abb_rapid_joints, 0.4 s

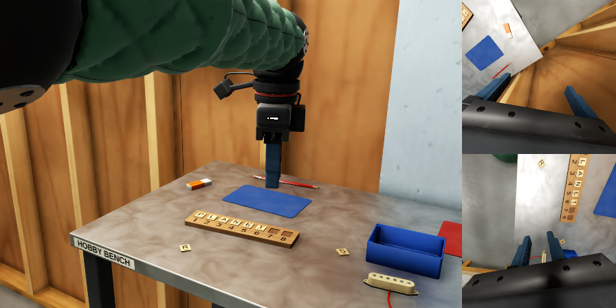R joints 121 34 -114 99 -66 82 -100, 780 -116 172, 0 0 -100, 37 93 -1, 32. L joints 131 53 -118 86 113 -98 29, 809 444 299, 0 0 -100, 0 100 0, 110. Torso joints 561. Camera 565 -759 434, 21 92 -32, 97 -22 0
T_ROB_R: MoveAbsJ [121.5,34.3,-113.5,99.2,-65.6,82.0,-100.2], vmax, fine, tool0;
T_ROB_R: g_MoveTo 32.4;
T_ROB_L: MoveAbsJ [131.0,52.5,-117.5,85.9,113.0,-97.8,29.2], vmax, fine, tool0;
T_ROB_L: g_MoveTo 110.0;
Set_torso [561.4];

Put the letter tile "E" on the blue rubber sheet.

T_ROB_R: MoveAbsJ [118.1,26.2,-114.9,98.0,-66.3,76.1,-86.4], vmax, fine, tool0;
T_ROB_L: MoveAbsJ [131.1,52.5,-117.5,86.0,113.0,-97.8,29.2], vmax, fine, tool0;
